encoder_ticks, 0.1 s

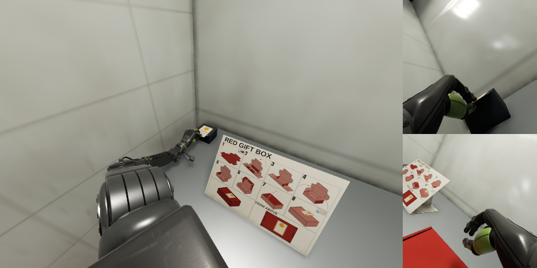R joints 24 41 15 82 94 -85 -51, 502 -362 998, 24 46 -86, 59 63 50, 10, tips 15 34 124, 24 59 125, 6 60 125, -10 40 66, -22 39 60. L joints -18 53 4 68 60 37 1, 441 653 880, 83 33 -45, -42 -17 -89, 0, tips 15 -38 125, 23 -51 126, 6 -52 125, -9 -40 61, -21 -40 55. Torso joints 446. Base. Head 56 38. Camera 69 72 1428, 44 66 -62, 83 -56 0
2316,2516,2219,2986,3120,1080,1467,10,15,34,124,24,59,125,6,60,125,-10,40,66,-22,39,60,1838,2646,2098,2826,2729,2471,2055,0,15,-38,125,23,-51,126,6,-52,125,-9,-40,61,-21,-40,55,446,0,0,2048,2688,2480

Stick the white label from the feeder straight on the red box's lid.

2315,2516,2220,2986,3120,1080,1467,10,15,34,124,24,59,125,6,60,125,-10,40,66,-21,39,60,1818,2649,2118,2848,2739,2458,2043,0,16,-46,121,23,-48,125,6,-50,124,-9,-40,60,-21,-40,54,446,0,0,2048,2688,2480
